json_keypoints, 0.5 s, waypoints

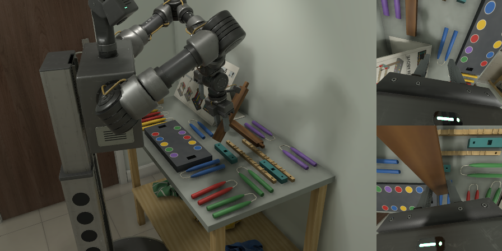R 444 18 162, 15 9 -98, 51 -86 0, 35. L 440 280 181, 0 0 -100, -96 -29 0, 46. Base. Camera 128 -1279 904, 12 87 -48, 99 -16 -4
{"right": {"points": [426.2, 7.4, 280.2, 430.3, 41.8, 162.0, 458.4, -5.8, 162.0]}, "left": {"points": [440.3, 280.2, 301.0, 408.6, 270.3, 181.2, 471.3, 289.6, 180.9]}, "base": [0.0, 0.0, 0.000]}

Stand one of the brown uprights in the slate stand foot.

{"right": {"points": [371.0, -46.7, 274.2, 384.1, 12.4, 170.1, 402.9, 4.6, 170.0]}, "left": {"points": [440.2, 279.6, 301.2, 408.7, 269.8, 181.3, 471.4, 289.1, 181.2]}}
